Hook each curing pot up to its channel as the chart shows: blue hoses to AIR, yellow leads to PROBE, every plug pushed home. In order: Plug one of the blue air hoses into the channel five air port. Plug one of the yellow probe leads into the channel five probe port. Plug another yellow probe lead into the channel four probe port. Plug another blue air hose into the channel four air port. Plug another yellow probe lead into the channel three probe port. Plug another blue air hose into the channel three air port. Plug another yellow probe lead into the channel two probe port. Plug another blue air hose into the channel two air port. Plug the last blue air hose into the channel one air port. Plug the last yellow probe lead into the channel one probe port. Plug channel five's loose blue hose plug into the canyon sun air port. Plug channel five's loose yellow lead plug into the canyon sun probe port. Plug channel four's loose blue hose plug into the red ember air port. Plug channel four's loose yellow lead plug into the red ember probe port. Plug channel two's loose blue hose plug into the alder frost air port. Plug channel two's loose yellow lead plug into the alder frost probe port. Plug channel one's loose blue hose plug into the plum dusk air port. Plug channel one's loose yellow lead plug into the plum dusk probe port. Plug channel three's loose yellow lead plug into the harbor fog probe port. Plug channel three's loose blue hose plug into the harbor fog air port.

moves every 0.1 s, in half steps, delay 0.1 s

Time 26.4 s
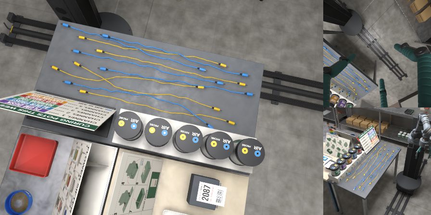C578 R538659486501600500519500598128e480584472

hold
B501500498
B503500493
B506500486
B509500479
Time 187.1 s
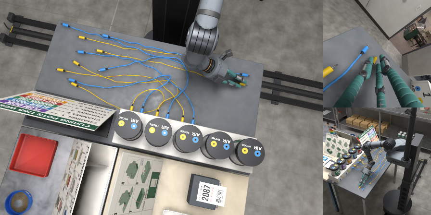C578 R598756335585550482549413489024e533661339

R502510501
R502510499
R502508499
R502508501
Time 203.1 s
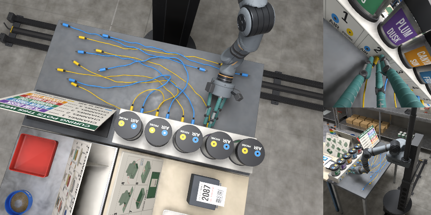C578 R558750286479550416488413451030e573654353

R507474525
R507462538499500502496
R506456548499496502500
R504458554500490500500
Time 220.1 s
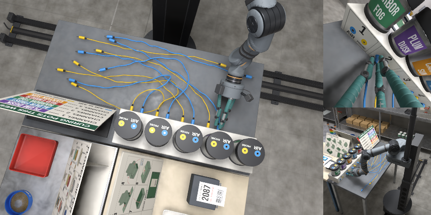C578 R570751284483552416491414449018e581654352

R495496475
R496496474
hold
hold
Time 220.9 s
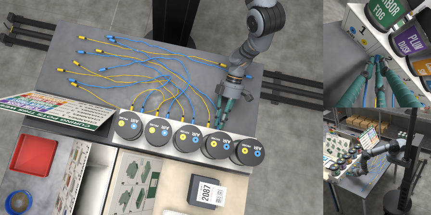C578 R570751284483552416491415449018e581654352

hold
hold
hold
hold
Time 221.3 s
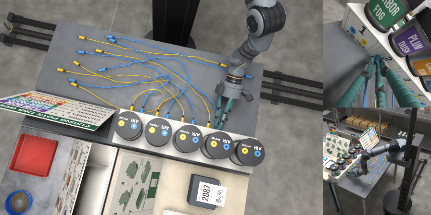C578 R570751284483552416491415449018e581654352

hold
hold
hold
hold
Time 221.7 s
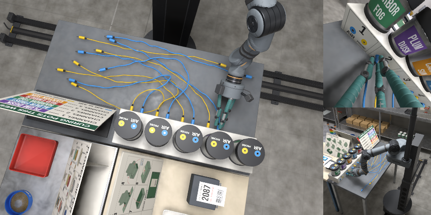C578 R570751284483552416491415449018e581654352

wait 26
R497498482
R499498491494500500510
R500500494
R499498498498500501511
R501498509500500500500
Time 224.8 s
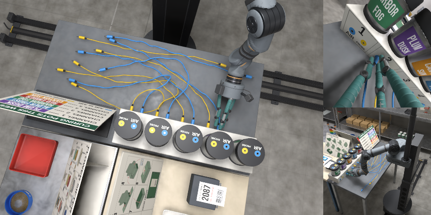C578 R570751283483550415491414450027e581655352

R504488516
R506476527
R508464536
R511456545500494500500
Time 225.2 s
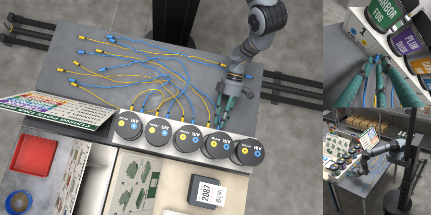C578 R571747288483550415491414450030e583649354

R514456550499488502497
R517466547498482501500
R520480544498474499500
R521492540500468500500
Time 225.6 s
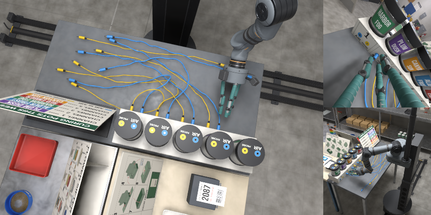C578 R575738298492550414497413450027e582643356

R522500538500464500500
R523502541500462500500
R523502541501462498500
R525502541501462498500
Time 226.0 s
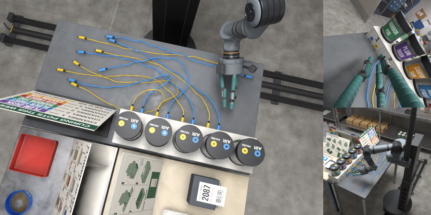C578 R580738307515550415510414451027e571645353

R524502539501462498500
R523500541501462498500
R523500541501460498500
R523502542501460498500
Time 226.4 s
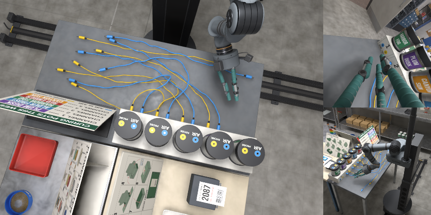C578 R585738316537551422523414455027e556648346

R522502544501460498500
R523504549501460498500
R522506551501460498500
R521506555501460498500
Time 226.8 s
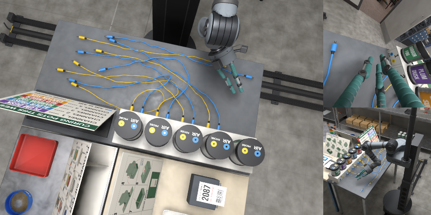C578 R589739325557551436534414463027e540654339

R521506555501460498500
R521508555501460498500
R519510554500460500500
R519512554500460500500
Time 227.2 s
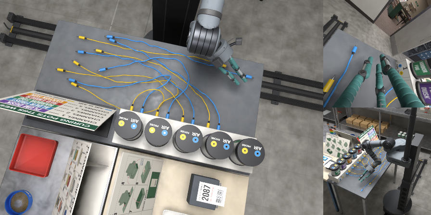C578 R594741337573550454543413474027e531658335

R520514552502462499500
R518522543502468501500
R516532530502476501500
R516540517500484500500
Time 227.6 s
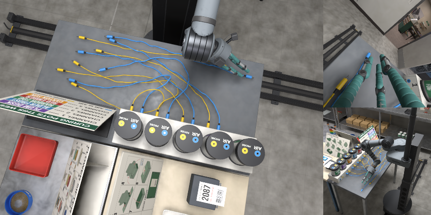C578 R598744346582550473548413485027e531661332

R515542507500492500500
R510534501
R506522500
R502510501
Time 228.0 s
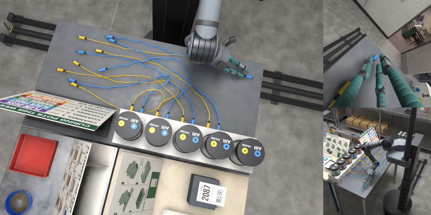C578 R601752348584549478548413487027e535666334

hold
hold
R501500498
R505502497
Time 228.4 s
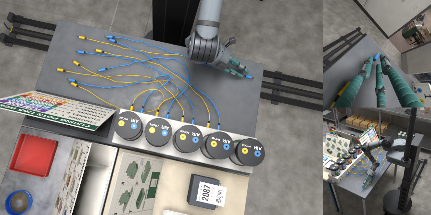C578 R601753348584550478548413487027e535666334

R507504496
R509504497
R509504497
R512502495
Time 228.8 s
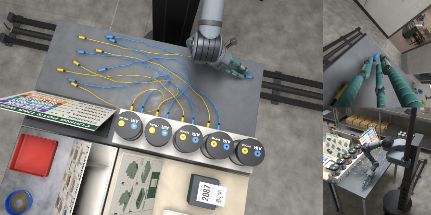C578 R603754347584550478548413487027e538666335

R510502495499502502500
R509504497
R509504497
R509504497
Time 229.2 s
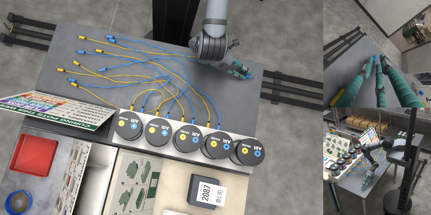C578 R605754346583550477549414487027e542665336

R509504497
R507506498
R504508499
R502510501
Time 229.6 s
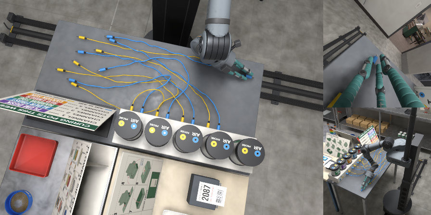C578 R607756346583550477549414487027e545666336

R502510499
R502508499
R502508501
R502510501
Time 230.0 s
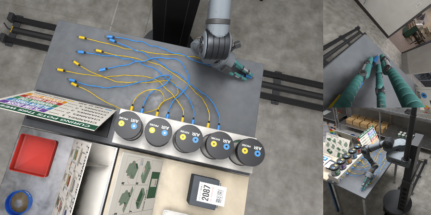C578 R607758345583550477549414487027e545667337

R502510499
R500500500
hold
hold
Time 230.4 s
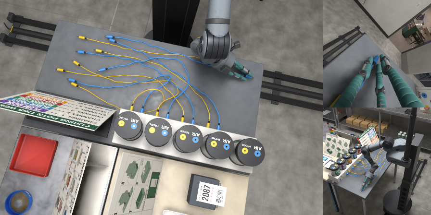C578 R607758345583550477549414487027e545667337

hold
hold
hold
R500502500
R500506500500500500474
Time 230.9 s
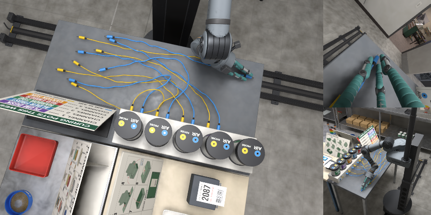C578 R607758345583550477549414487027e545667337

R500508500
R500510500
hold
hold
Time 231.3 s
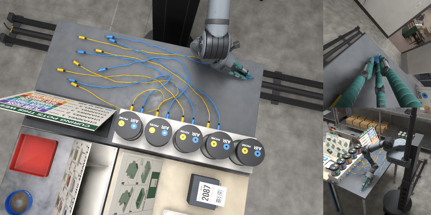C578 R607758346584550477548413487019e545668338

hold
hold
hold
hold
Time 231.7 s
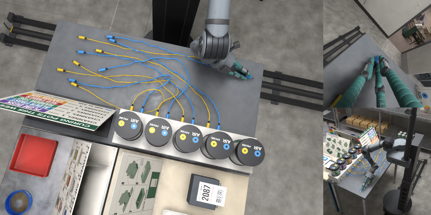C578 R607758346584550477548413487018e545668338

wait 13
R501496498
R501482498501502502500
R502464494502504501500
R500452492502508499500
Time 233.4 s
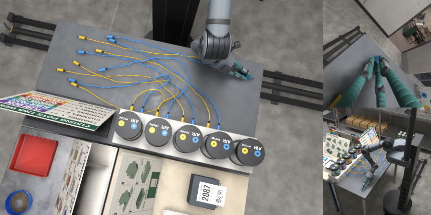C578 R607756345583551476549414486018e546664336

R501452484501516498500
R501460475500524500500
R501474469500530500500
R498482466498536499500
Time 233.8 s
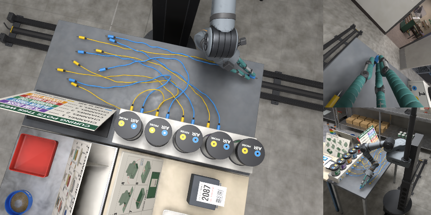C578 R607746341579552466547414478018e550657337

R497486463498538499500
R497486463498538499500
R497488463498540499500
R496488465498540501500
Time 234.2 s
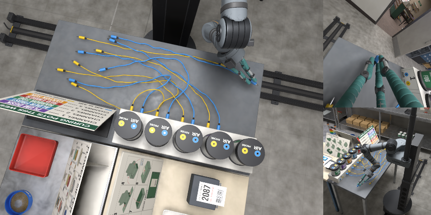C578 R606743333567552446539414467018e561653345

R496486465498540501500
R495486463498540501500
R495486461498540501500
R495488461498540501500
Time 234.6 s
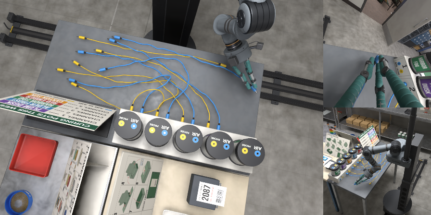C578 R605740326549552430529414458018e577647356

R495492456498540501500
R494496450498540501500
R495502442500538500500
R495508436500538500500
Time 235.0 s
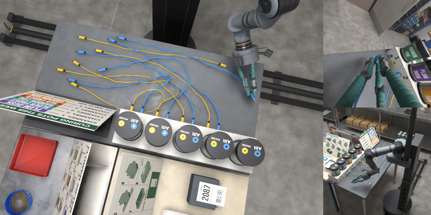C578 R604739316527551418517414452018e591644366

R495512434499540502500
R495512436499540502500
R495510436500538500500
R495512436500536500500
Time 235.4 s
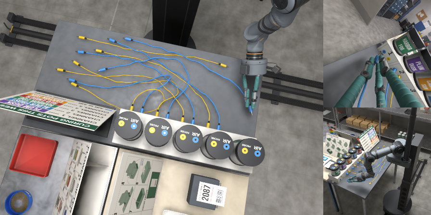C578 R603741302503550413503413450018e599645369

R495522440502532501500e519530487
R496530444502524499500
R495536455501516498500
R496536465501508498500
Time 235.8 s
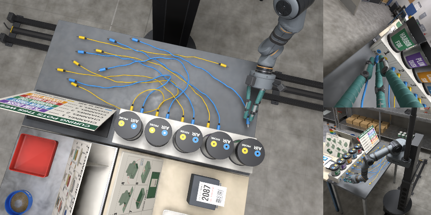C578 R601746289484551415492414450018e601654366

R496528478
R498520487
R500512494
R501504498
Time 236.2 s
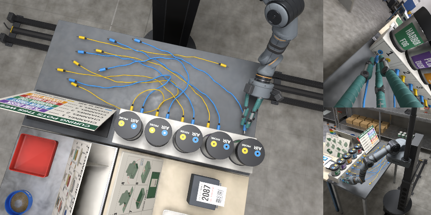C578 R601751285482551416490414450018e599660365

hold
hold
hold
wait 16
R498498493498504501500
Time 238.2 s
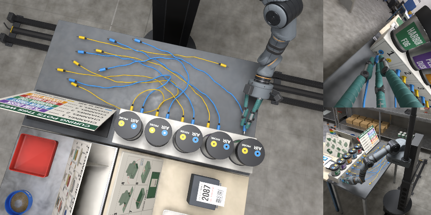C578 R601751285483551416490414450018e599660365

R498496487498506501500
R498496487
R499498489
R499498491
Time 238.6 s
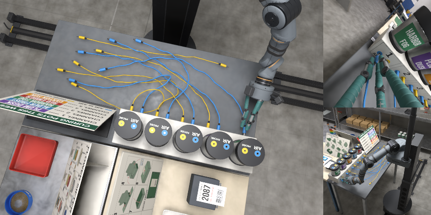C578 R600751282480550416490413451018e598661365

R498500493
R498500493
R498500493
R498498493
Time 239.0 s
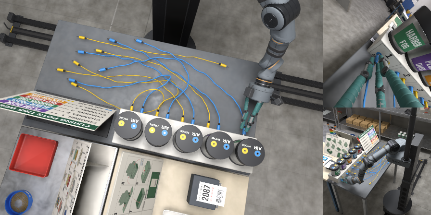C578 R600751281480550416490413451018e597661364

R499498491
hold
hold
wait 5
R496498486
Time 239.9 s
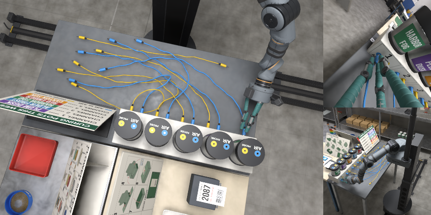C578 R600751281480550416490414451018e597661364

R492498479
R491496474
R491496476
R491496476
